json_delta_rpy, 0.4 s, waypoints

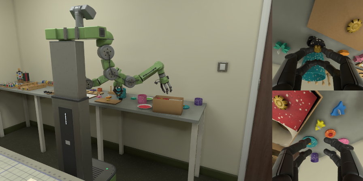R 510 -571 155, 27 -26 -93, 68 73 -1, 34, tips 19 -25 146, 18 25 146, -18 25 146, -18 -25 146. L 512 -41 80, 33 16 -93, -44 90 0, 18, tips 18 17 146, 18 -18 146, -18 -5 142, -18 5 141. Base. Camera -1112 -1058 544, 87 44 -22, 45 -89 0

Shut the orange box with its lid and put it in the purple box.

{"right": {"position": {"x": 52.8, "y": -0.4, "z": -33.4}, "rotation": {"roll": 0.3, "pitch": -0.2, "yaw": -2.7}, "thumb": {"thumb_x": -0.1, "thumb_y": -0.7, "thumb_z": -0.2}, "index": {"index_x": 0.0, "index_y": 0.1, "index_z": 0.1}, "middle": {"middle_x": 0.0, "middle_y": 0.3, "middle_z": 0.1}, "ring": {"ring_x": 0.0, "ring_y": -0.3, "ring_z": 0.1}}, "left": {"position": {"x": -0.4, "y": 0.3, "z": 0.3}, "grip": 0.03, "thumb": {"thumb_x": 0.1, "thumb_y": -25.4, "thumb_z": -12.2}, "index": {"index_x": 0.0, "index_y": 37.8, "index_z": -21.0}, "middle": {"middle_x": 0.0, "middle_y": 21.9, "middle_z": -12.7}, "ring": {"ring_x": 0.0, "ring_y": -21.0, "ring_z": -12.7}}}
